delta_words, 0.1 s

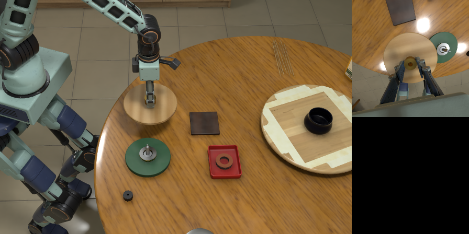R -59 1084 973, 0 100 0, 6 0 -100, 37. Base. Camera 1224, 2 77 63, 100 -2 0

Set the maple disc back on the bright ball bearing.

R left 3 up 2 near 56 tipaway 0 close 10
